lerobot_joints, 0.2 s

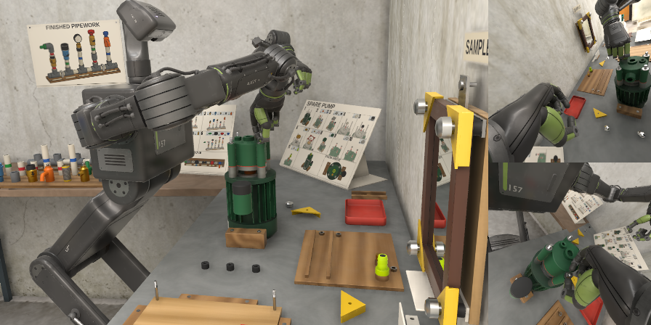R joints 104 30 -87 96 135 -79 -57, 373 -25 259, -1 0 -100, -56 83 0, 8, tips 17 31 107, 18 63 108, 7 43 74, -10 40 66, -22 39 59. L joints 115 86 -80 114 118 -75 4, 371 297 338, 0 -26 -97, -82 55 -15, 8, tips 18 -30 106, 18 -64 108, 6 -44 74, -10 -40 66, -22 -39 60. Torso joints 325. Base. Camera 723 -1034 487, -36 90 -25, 93 36 -5
{"right_j1.pos": 104.1, "right_j2.pos": 30.4, "right_j3.pos": -86.6, "right_j4.pos": 96.3, "right_j5.pos": 134.6, "right_j6.pos": -78.6, "right_j7.pos": -57.4, "right_grip.pos": 8, "right_thumb_x.pos": 17.3, "right_thumb_y.pos": 30.7, "right_thumb_z.pos": 106.8, "right_index_x.pos": 18.0, "right_index_y.pos": 63.2, "right_index_z.pos": 108.0, "right_middle_x.pos": 6.7, "right_middle_y.pos": 43.4, "right_middle_z.pos": 74.1, "right_ring_x.pos": -9.7, "right_ring_y.pos": 40.5, "right_ring_z.pos": 66.0, "right_little_x.pos": -21.7, "right_little_y.pos": 39.2, "right_little_z.pos": 59.2, "left_j1.pos": 114.8, "left_j2.pos": 86.4, "left_j3.pos": -79.5, "left_j4.pos": 114.4, "left_j5.pos": 118.5, "left_j6.pos": -75.2, "left_j7.pos": 3.9, "left_grip.pos": 9, "left_thumb_x.pos": 17.8, "left_thumb_y.pos": -30.3, "left_thumb_z.pos": 106.3, "left_index_x.pos": 17.9, "left_index_y.pos": -63.9, "left_index_z.pos": 107.9, "left_middle_x.pos": 6.0, "left_middle_y.pos": -43.6, "left_middle_z.pos": 74.0, "left_ring_x.pos": -9.7, "left_ring_y.pos": -40.1, "left_ring_z.pos": 66.1, "left_little_x.pos": -21.5, "left_little_y.pos": -39.4, "left_little_z.pos": 60.0, "t1.pos": 325.2, "forward.pos": 0.0, "left.pos": 0.0, "turn_left.pos": 0.0}

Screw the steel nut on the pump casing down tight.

{"right_j1.pos": 101.5, "right_j2.pos": 20.7, "right_j3.pos": -83.9, "right_j4.pos": 85.6, "right_j5.pos": 137.2, "right_j6.pos": -97.2, "right_j7.pos": -81.7, "right_grip.pos": 8, "right_thumb_x.pos": 17.3, "right_thumb_y.pos": 32.7, "right_thumb_z.pos": 106.7, "right_index_x.pos": 18.0, "right_index_y.pos": 61.1, "right_index_z.pos": 107.9, "right_middle_x.pos": 6.6, "right_middle_y.pos": 43.5, "right_middle_z.pos": 74.2, "right_ring_x.pos": -9.7, "right_ring_y.pos": 40.3, "right_ring_z.pos": 65.2, "right_little_x.pos": -21.6, "right_little_y.pos": 39.4, "right_little_z.pos": 59.1, "left_j1.pos": 114.8, "left_j2.pos": 86.5, "left_j3.pos": -79.6, "left_j4.pos": 114.5, "left_j5.pos": 118.5, "left_j6.pos": -75.1, "left_j7.pos": 3.9, "left_grip.pos": 9, "left_thumb_x.pos": 17.7, "left_thumb_y.pos": -30.3, "left_thumb_z.pos": 106.6, "left_index_x.pos": 17.9, "left_index_y.pos": -63.7, "left_index_z.pos": 107.8, "left_middle_x.pos": 5.9, "left_middle_y.pos": -43.7, "left_middle_z.pos": 73.5, "left_ring_x.pos": -9.8, "left_ring_y.pos": -40.2, "left_ring_z.pos": 65.8, "left_little_x.pos": -21.3, "left_little_y.pos": -39.4, "left_little_z.pos": 59.5, "t1.pos": 325.5, "forward.pos": 0.1, "left.pos": 0.1, "turn_left.pos": 0.0}
